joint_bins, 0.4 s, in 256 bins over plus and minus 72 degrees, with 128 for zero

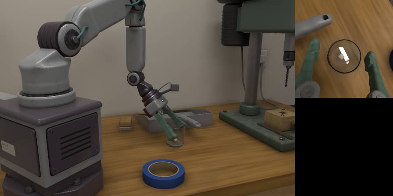R joints -3 64 118 -104 41 2, 383 -116 951, 17 -63 -76, -96 -27 1, 100. Camera -352 -541 1275, 78 58 -25, 59 -81 -1

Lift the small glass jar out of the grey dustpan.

128 128 128 128 128 128 148
